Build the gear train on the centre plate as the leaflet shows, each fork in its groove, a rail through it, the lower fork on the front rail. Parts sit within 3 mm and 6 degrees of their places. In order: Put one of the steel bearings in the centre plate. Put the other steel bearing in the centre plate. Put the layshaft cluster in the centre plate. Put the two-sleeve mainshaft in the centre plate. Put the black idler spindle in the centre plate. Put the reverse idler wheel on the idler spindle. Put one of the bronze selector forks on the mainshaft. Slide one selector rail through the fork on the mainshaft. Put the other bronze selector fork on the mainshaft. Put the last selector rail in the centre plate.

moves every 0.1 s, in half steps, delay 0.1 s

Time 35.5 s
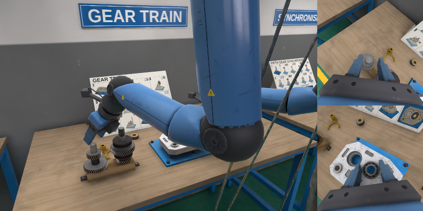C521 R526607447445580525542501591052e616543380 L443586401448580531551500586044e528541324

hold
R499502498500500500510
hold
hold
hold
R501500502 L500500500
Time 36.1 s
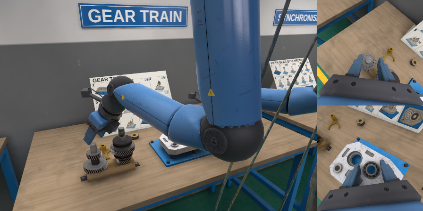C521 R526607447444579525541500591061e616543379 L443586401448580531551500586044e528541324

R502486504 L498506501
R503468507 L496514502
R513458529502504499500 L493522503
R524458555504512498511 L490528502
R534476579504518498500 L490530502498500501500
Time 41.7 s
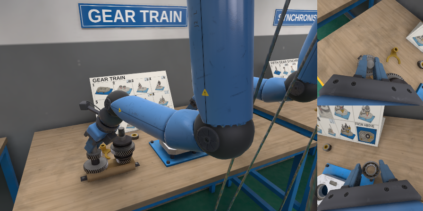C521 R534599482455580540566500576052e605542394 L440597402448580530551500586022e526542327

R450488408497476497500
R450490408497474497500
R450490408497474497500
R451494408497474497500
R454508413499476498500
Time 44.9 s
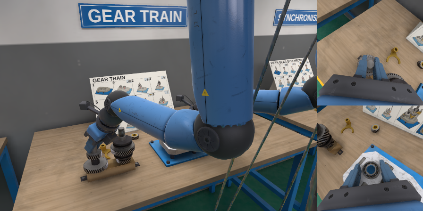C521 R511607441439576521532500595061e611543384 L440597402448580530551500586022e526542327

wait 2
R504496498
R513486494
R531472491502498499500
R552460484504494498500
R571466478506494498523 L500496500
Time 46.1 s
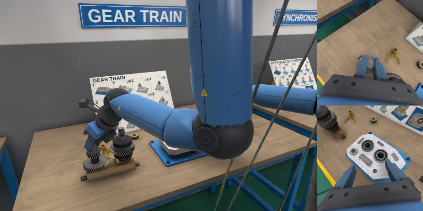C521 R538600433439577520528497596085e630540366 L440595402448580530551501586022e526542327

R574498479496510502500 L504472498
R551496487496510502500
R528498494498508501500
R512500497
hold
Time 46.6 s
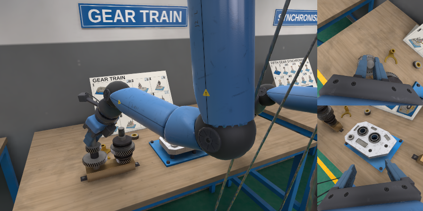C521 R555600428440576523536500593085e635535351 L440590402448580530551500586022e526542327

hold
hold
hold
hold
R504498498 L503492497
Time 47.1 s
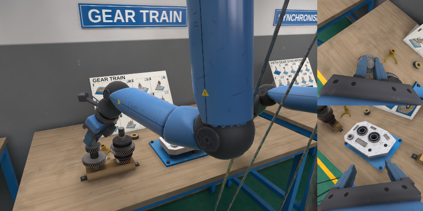C521 R555600428440576523536500593085e635535351 L440590402448580530551501586022e526542327

hold
hold
hold
L504476498
L504456498
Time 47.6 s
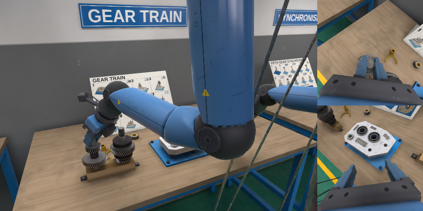C521 R555600428440576523536500593085e635535351 L440590402448580530551500586022e526542327

L504430500
L506408504
L511396510
L518396516
L528400529502504504500
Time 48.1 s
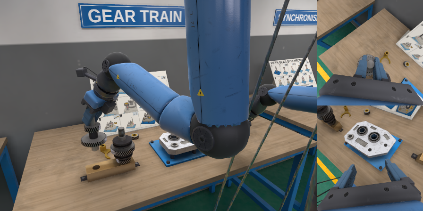C521 R555600428440576523536500593085e635535351 L442569403448580530551501586022e524542328

L540412542501510502500
L556440559503518501500
L569468570503522501500
L577492572501524502500
L580506570500524500500
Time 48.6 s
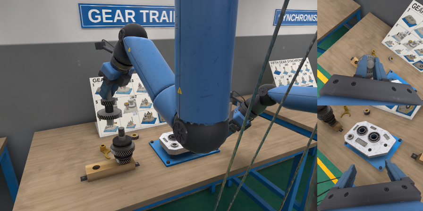C521 R555600428440577523536500593085e635535351 L456554418452580537562501578022e518543333

L586514563502524499500
L592514556502524499500
L597514548500524500500
L600514540500524500500
L602516530500526500500
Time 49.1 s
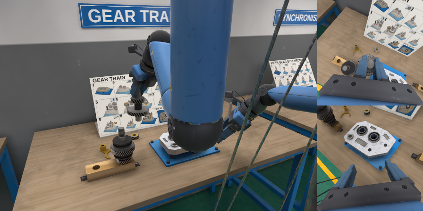C521 R555600428440577523536500593085e635535351 L480559434462580547578501563022e515543334

L604516525500524500500
L602526519500522500500
L595536518500522500500
L580556513500518500500
L560566509500514500500
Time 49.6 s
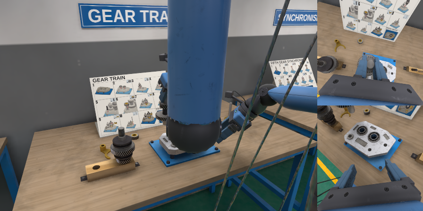C521 R555600428440576523536500593085e635535351 L506568441472580554589501545022e514543333

L533556501
L513536499
L504516498
hold
L503492497
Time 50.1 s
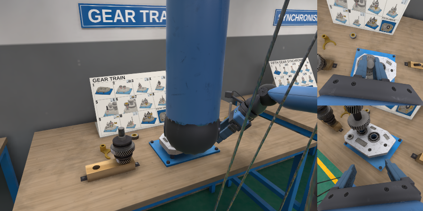C521 R555600428440576523536500593085e635535351 L512581443475580554591501541021e513543332

hold
hold
L501494497502502499500
L501496497504502498500
L500500496
L500502496
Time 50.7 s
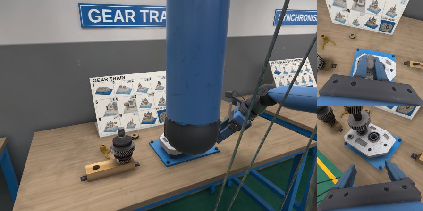C521 R555600428440576523536500593085e635535351 L513581443476580555592500540022e513543331

L503504497
L503504497
L501502497
L502502499
L502502499
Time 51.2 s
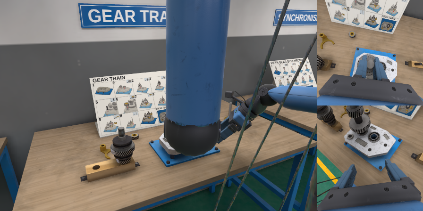C521 R555600428440576523536500593085e635535351 L513584442476580555592500540022e513543331

L502502499
L502502499
L502502499
L502502499
L502502499
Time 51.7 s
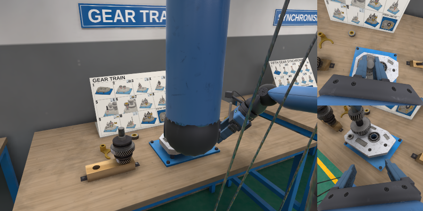C521 R555600428440576523536500593085e635535351 L513586442476580555592500540022e513543331

L501504497
L501504497
L502502499
L502500499
L502498499
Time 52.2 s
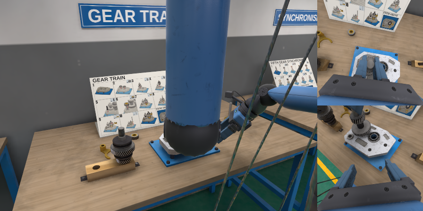C521 R555600428440576523536500593085e635535351 L513589442476580555592500540022e513543331

hold
hold
L501494497
hold
L502494499500500500500
hold
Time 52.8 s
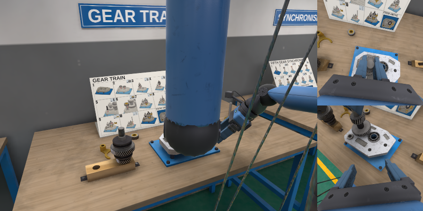C521 R555600428440576523536500593085e635535351 L513589442476580555592500540022e513543331

L501494497
hold
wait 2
L501498497500500500516
hold
hold
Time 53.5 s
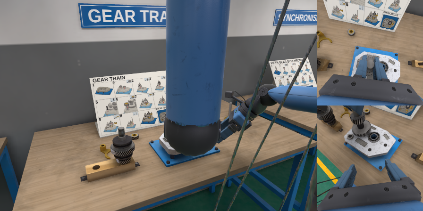C521 R555600428440576523536500593085e635535351 L513589442476580555592500540022e513543331

L501500497
hold
hold
L499498498
L502488490
L507476480502498499500
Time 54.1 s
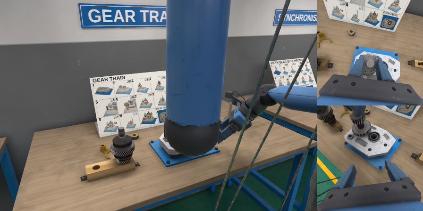C521 R555600428440576523536500593085e635535351 L513589442476580555592500540038e513543331

L511460469504494494500
L508450464506484484500
L496456465513462464500
L485470470518442446506
L480480478520432441500
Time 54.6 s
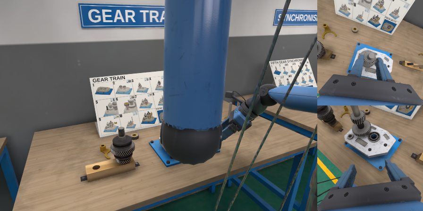C521 R555600428440576523536500593085e635535351 L514578434479580557583484553038e511542323

L476486484520430439500
L475492487517432438500
L475494487515432439500
L475494487514430437500
L476494489512430438500
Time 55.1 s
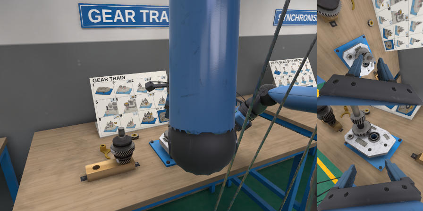C521 R555600428440576523536500593085e635535351 L508575429488579560512442580044e514540315

L476496489511432439500
R497500499500498500500 L474498490508432438500
R483498496502492499500 L474498490505432437500
R462496492504486500500 L476496489505432437500
R439494485506478504500 L476496489504430437500
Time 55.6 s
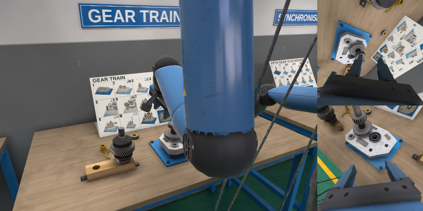C521 R554600427439576522534499594085e635535352 L500574426496579561430454554044e520539313

R421492479508470508500 L474498490501430436500
R412492473509468511500 L474498490501432436500
R407490466508470514500 L474496490499432437500
R406488458507470517500 L473496488498432435500
R407486451506470519500 L471496489496432436500
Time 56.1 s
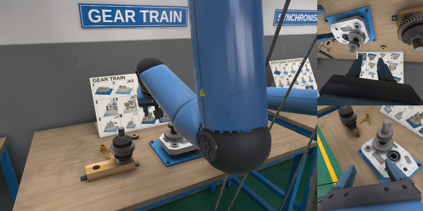C521 R532598421429570511509493599085e634539365 L493573423503578562401510492044e526539315

R409486446503472518500 L471496489494432435500
R410486447502476519500 L471496489492434436500
R404486465502482519500 L473498488490434437500
R400484486499488518500 L470498487488432436500
R398484507497494519500 L470498487488432436500
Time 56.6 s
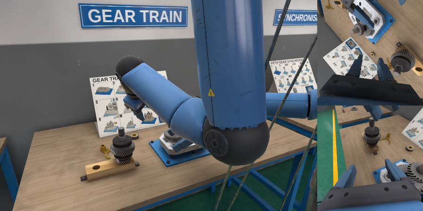C521 R506595409418557496487489599085e624542376 L486572419511578562448558437044e528541322

R399488518493502518500 L468498487486434436500
R399492519487506514500 L468498486483434435500
R409496515482506510500 L468500486481434436500
R433500507485504506500 L470504487479434437500
R459502500493502503500 L470506487478434438500
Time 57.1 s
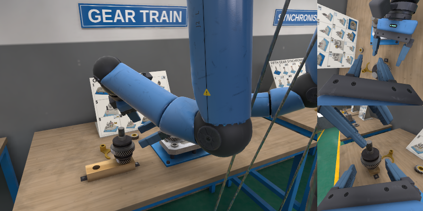C521 R479592412410544492489496599085e602542387 L477572416520577560534552422044e525542330

R482502499496502500500 L467512484476434439500
L464516483475438443500
R502500499500500500500 L468520486483454461500
L475520491491470480500
L487512495494486492500
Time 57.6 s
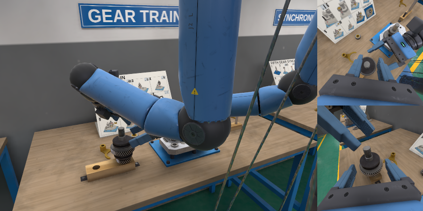C521 R473592411410542491490500600085e596541389 L467576411527577558588505453044e519543336

hold
L500500500500500500500
hold
R498500501 L501502502
R489504500 L502512504
R480506498 L502522506
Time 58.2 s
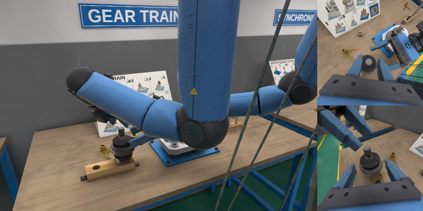C521 R473593412410542491490500600085e596541389 L466577411527577558591500459044e518543336

R470508496 L501528506
R466512497500500500460 L501532508500500500460
R469510498500500500460 L503530507500500500460
R478508499500500500460 L502522506500500500460
R488504498500500500460 L503512501501500502466
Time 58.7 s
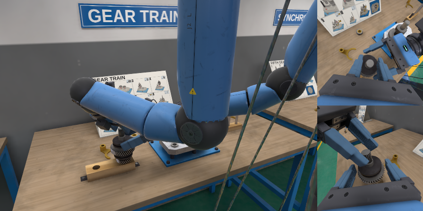C521 R465595411410542491490500600078e587539391 L466585413527577558591500459034e518543336

R498502501502500499460
R496500502500500500490 L501504502500500500500
R496500502500500500490 L501504502
R496500502500500500490
hold
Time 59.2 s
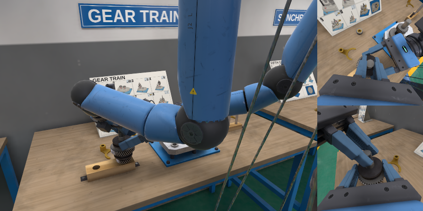C521 R464596411410542491490500599068e586538391 L466586413527576559591500459022e518543336

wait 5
R496494502 L501496502
R496486502 L501488502
R496474502 L501476502
R498464501 L503466501
R499460498 L504462498
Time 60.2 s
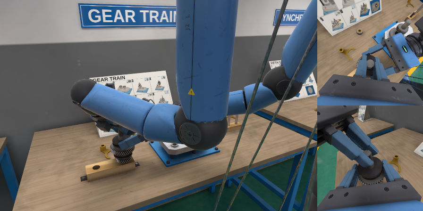C521 R464595411410544491490501599068e587539391 L466585413527577558591499459022e518543336

R499466498 L504468498
R497476499 L504478498
R497480499 L501480497
R498484501
hold
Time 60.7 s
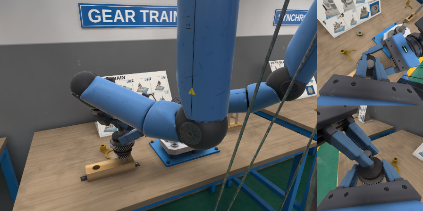C521 R464590411410543491490500599068e589539390 L466581413526577558591500459022e518543336

R500488500 L501486497
R500476500 L503476497
R500460500 L503460497
R503442501 L506440499
R508426503499502503500 L512426502
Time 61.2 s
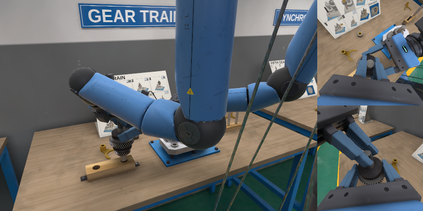C521 R464587411410543491490500599068e590540390 L466577413526577558591500459022e518543337

R522416510501504502500 L525416509502502499500
R537416521502506504500 L540414518502506499500
R554424529500508504500 L558424527503508501500
R565436535500510504500 L569436533503510501500
R573446538500514504500 L577446537504512498500
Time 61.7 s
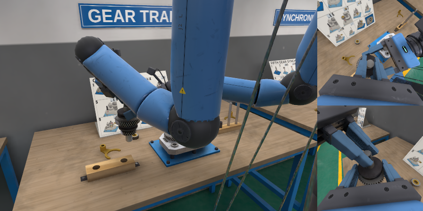C521 R472568415410543494494500600068e599542388 L474558418528577557590500456022e516543338

R577452541501514502500 L578454538504514498500
R575456542501514502500 L578458538502514499500
R574456540500512504500 L578458538502514499500
R576456539502512504500 L578458538502512499500
R577456541502512504500 L578458538502512499500
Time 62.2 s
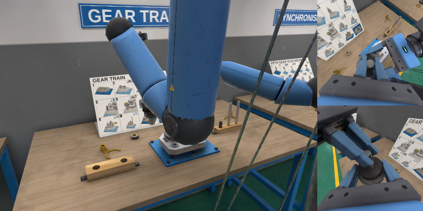C521 R493557427410544505506500600068e613543382 L495548429535577553583500445022e513543341

R577456541502510504500 L578458538503512501500
R577458541502510504500 L578460538504510500500
R576468539501510502500 L578470538504508498500
R573482538499508503500 L575486537502508499500
R563514534 L564516533
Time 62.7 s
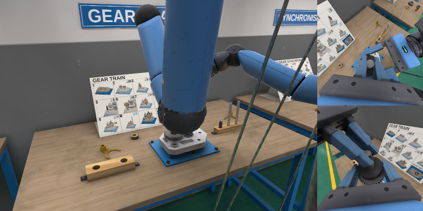C521 R514549439411544514516500599068e621543374 L517539441540577549578500437022e511542350

R550544526502500504500 L552548525504500498500
R535566515501496502500 L535568515503496497500
R521574508501492502500 L521576508501492497500
R512578502501492502500 L512580502500492500500
R506574499501494502500 L506576498500494500500
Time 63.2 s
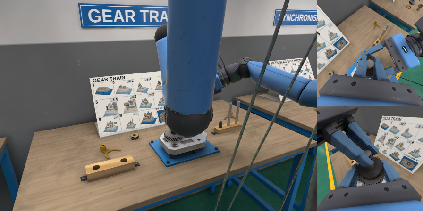C521 R527564446411543513514500599068e620542370 L529555449540577550578500438022e514543346

R503554497 L503556497
R501530497 L503532497499498498500
R501508497 L500510496
R501496497502500504500 L500496496502498499500
L500492496
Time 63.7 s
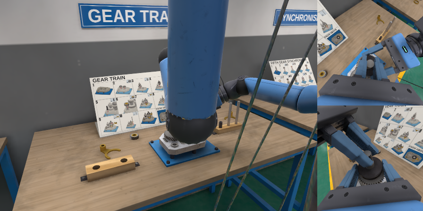C521 R528579447410543510511501599067e619542371 L530570449538577551580500440022e514543341

R501490497
hold
R501492497501500502500 L502494495
R502494495 L501496493501500497500
R502498495 L503500492
R502500495501500502500 L501502493
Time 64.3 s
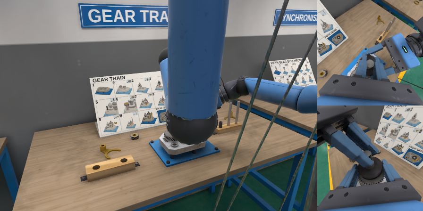C521 R528580446410543510511500599067e619542371 L530570449538577552581500441022e514543340

R501502497 L502502495502500499500
R501502497 L502504495
R501502497 L502504495
R501502497 L500504496
R501500497 L500502496
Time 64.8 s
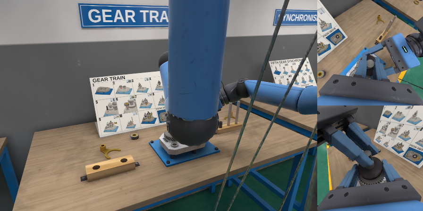C521 R528582446411544510511499599067e619542371 L530573448538576552581500441022e514543339

R501500497 L500502496
R500502496 L502502495
R500502496 L502504495
R501502497 L502504495
R499502498 L500502496
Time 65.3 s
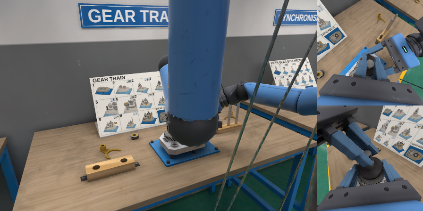C521 R528585446411544510511499599067e619543372 L530575448538576552581500441022e514543339

R499502498 L500502496
R500502496 L502502495
R500502496 L502502495
R501500497 L502502495
R499498498
